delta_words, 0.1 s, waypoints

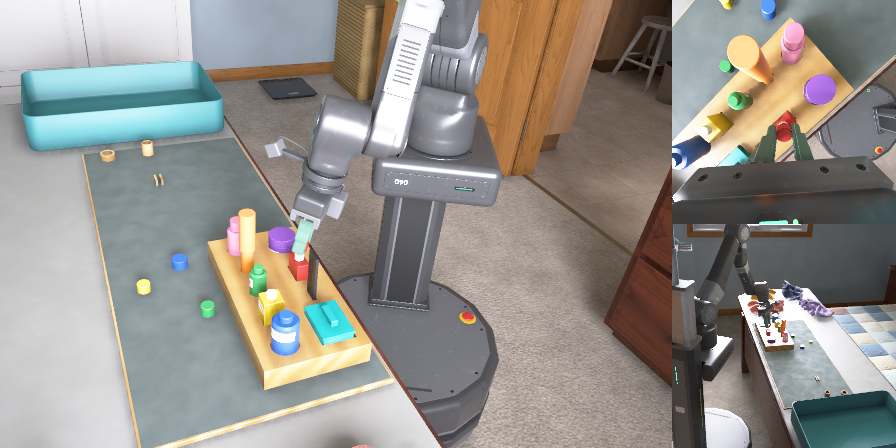R -12 576 815, -20 98 5, 26 0 97, 21. Base. Camera 1400, 4 55 83, 100 -8 0

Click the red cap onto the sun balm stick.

R down 6 near 1 close 11 B501500500
